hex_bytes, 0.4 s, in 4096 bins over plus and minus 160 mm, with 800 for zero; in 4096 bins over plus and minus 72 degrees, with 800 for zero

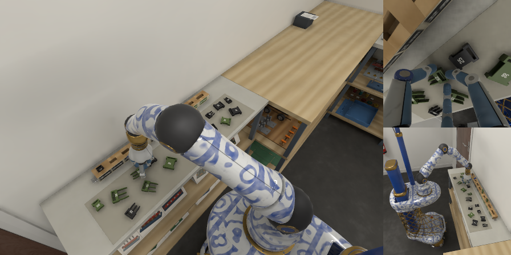R -216 773 429, -9 99 -7, 92 5 -38, 30, tips 0 -32 146, 4 2 144, -28 16 147. Base. Camera 793, -2 77 64, 100 2 0

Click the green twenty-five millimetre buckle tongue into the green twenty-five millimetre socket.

8067FF83C800800800CA2800800800800800800800800800800800800
